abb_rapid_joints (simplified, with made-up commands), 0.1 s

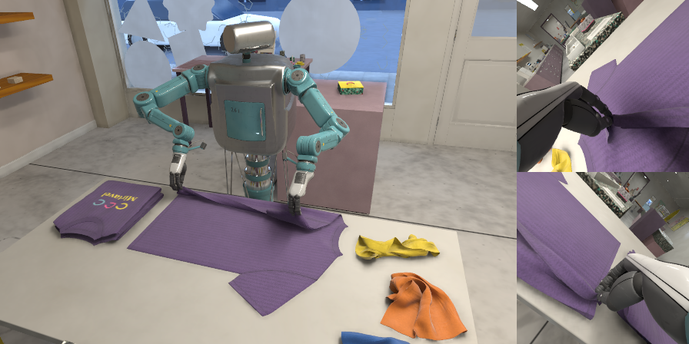R joints 83 37 -96 106 37 -69 81, 541 -135 849, 0 1 -100, 100 1 0, 0, tips 9 45 121, 18 53 123, 4 59 125. L joints 58 43 -35 75 46 -68 15, 641 375 896, -1 0 -100, -100 0 1, 0, tips 17 -46 122, 23 -58 126, 3 -50 123. Torso joints 278. Base. Camera 1656 627 1618, -82 -31 -48, -33 94 -4
T_ROB_R: MoveAbsJ [83.4,37.1,-96.0,105.9,36.6,-69.3,81.4], v10, fine, tool0;
T_ROB_R: g_MoveTo 0.0;
T_ROB_R: Set_thumb [9.4,45.0,121.2];
T_ROB_R: Set_index [18.0,52.5,123.2];
T_ROB_R: Set_middle [3.7,58.6,125.1];
T_ROB_L: MoveAbsJ [57.9,42.7,-34.7,75.2,46.0,-68.0,14.6], v10, fine, tool0;
T_ROB_L: g_MoveTo 0.0;
T_ROB_L: Set_thumb [17.5,-46.2,122.0];
T_ROB_L: Set_index [23.0,-58.3,126.1];
T_ROB_L: Set_middle [3.4,-50.3,122.8];
Set_torso [277.8];
Set_base [0.0,0.0,0.0];

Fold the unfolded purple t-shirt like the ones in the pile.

T_ROB_R: MoveAbsJ [82.9,36.7,-96.1,104.7,36.2,-68.5,81.1], v50, fine, tool0;
T_ROB_R: Set_thumb [19.1,70.1,107.9];
T_ROB_R: Set_index [20.0,36.5,115.1];
T_ROB_R: Set_middle [4.8,46.4,119.6];
T_ROB_L: MoveAbsJ [58.3,40.0,-35.4,69.6,44.9,-64.4,12.5], v300, fine, tool0;
T_ROB_L: g_MoveTo 0.5;
T_ROB_L: Set_thumb [19.3,-72.0,107.0];
T_ROB_L: Set_index [19.2,-33.8,114.6];
T_ROB_L: Set_middle [4.4,-43.8,119.2];
